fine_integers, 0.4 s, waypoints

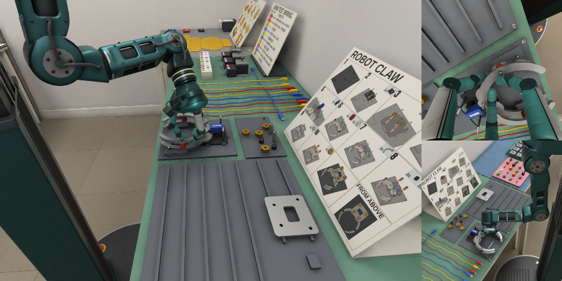R 280 -59 45, -2 -4 -100, -2 100 -4, 22, tips 0 -23 153, 15 8 150, -15 9 150. Base. Camera 17 -581 446, 43 69 -58, 84 -54 -2
27982,-5894,4473,325,-31199,635,2159,0,-2311,15250,1468,848,14980,-1492,862,14984,0,0,0

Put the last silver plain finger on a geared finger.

27985,-5895,4367,321,-31196,637,2187,0,-2161,15100,1792,1033,15060,-1791,1011,15083,0,0,-3
